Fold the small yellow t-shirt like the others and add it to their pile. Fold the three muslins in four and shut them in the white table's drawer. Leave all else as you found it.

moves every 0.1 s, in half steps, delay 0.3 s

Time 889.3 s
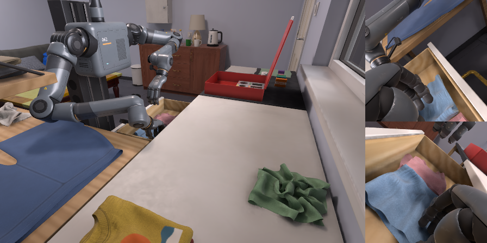C528 R472629451506599514540485590022t516527624i525566625m506566625r486565621e374579423 L470600498500600500540500592029t516476624i526430624m506431625r485430621e493535606

R505500509t501500499
R505502509
R505502509
R504500507
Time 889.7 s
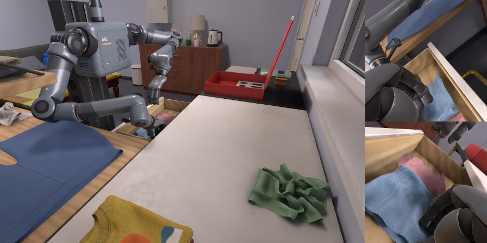C528 R473629453506599514540484590022t516527624i525566625m506566625r486565621e376580423 L470600498500600500540500592029t516476624i526430624m506431625r485430621e493535606

Rt500501500i500499500m500499500r500498500
Rt500506499i500497499m500497499r500495500
R500502500t501511498i500494499m500496499
Rt501512497i499493498m500496498r500496500
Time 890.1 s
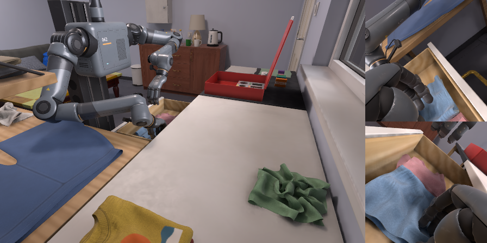C528 R474629455506599514540484590022t517527623i525565625m506566625r486565621e376580424 L470600498500600500540500592029t516476624i526430624m506431625r485430621e493535606

Rt501507498i500496499m500497499
Rt500500501i500499500m500499500r500497500
Rt499495502i500502501
Rt499495502
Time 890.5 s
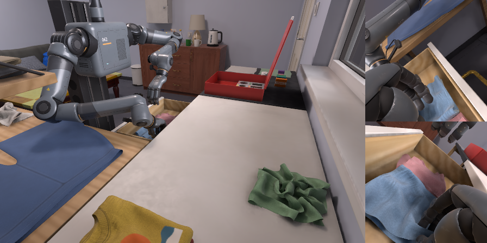C528 R474630455506599514540484590005t518539621i525559623m506561623r486560621e376581424 L470600498500600500540500592029t516476624i526430624m506431625r485430621e493535606

R500502500r500498500
hold
Rt500497501m500500501
R500502500i500501501
R502502503t500496501i500502501m500501501r500502500
R502502508498500501500t500495501i500502501m500502500r500505500
R503504510497500502500t499489501i501508500m500508500r499509500
R503504510t499496501i500502500m500502500r499506500
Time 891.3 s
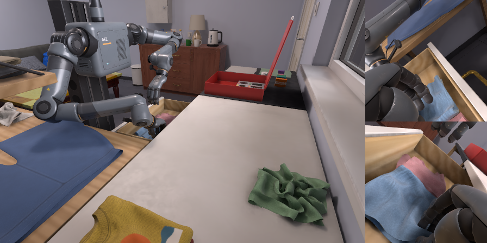C528 R474630455506599514540484590010t517535623i525561624m506561625r487556621e377581424 L470600498500600500540500592029t516476624i526430624m506431625r485430621e493535606

R503504510498500501500t499491501i501506500m500506500r499509500
R503504510498500501500t499494501i500501500m500501500r500504500
R503506510498500501500t500488500i501507500m500507500r499508500
R503506510498500501500t500493500i500501500m500501500r500501500
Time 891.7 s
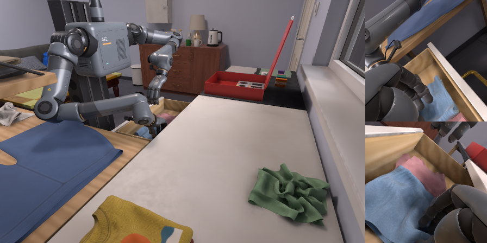C528 R475629456505599512540487591021t517529623i525566625m506566625r486564621e378581424 L470600498500600500540500592029t516476624i526430624m506431625r485430621e493535606

R504506511498500501500t500489500i501506500m500506500r500505500
R503506510498500501500t500492500i500502500m500502500r500502500
R503506510498500501500t500488500i501507500m500507500r499508500
R503506510498500501500t500493500i500502500m500502500r500503500
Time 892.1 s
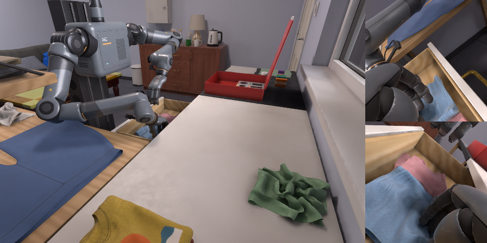C528 R476629458505599510540489591033t517521623i526571625m506571625r485571621e379581424 L470600498500600500540500592029t516476624i526430624m506431625r485430621e493535606

R502506508498500501500t500489500i501507500m500507500r499507500
R502506508498500501500t500493500i500503500m500503500r500502500
R502504508498500501500t500489500i501508500m500508500r499507500
R502504508t500484499i501511500m500511500r499511500
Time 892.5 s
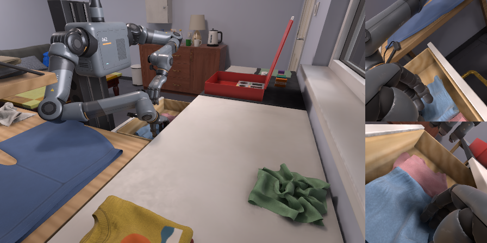C528 R477629461504600508541491591047t517512623i526576625m506576625r485577621e380582425 L470600498500600500540500592029t516476624i526430624m506431625r485430621e493535606

Rt500485499
R501504502500500500500
R500504500t500496499
Rt500506501i500498500m500498500r500497500
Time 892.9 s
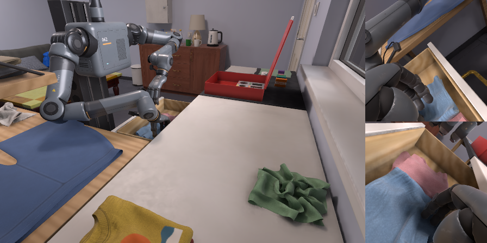C528 R477630462503600506541493591070t517500623i527587625m506587625r484587621e381582425 L470600498500600500540500592029t516476624i526430624m506431625r485430621e493535606

Rt500518502i500493500m500495499r501494500
Rt501529501i499488500m500493499
Rt501527500i499488499m500493499r500496500
Rt501516499m500494500r501494500
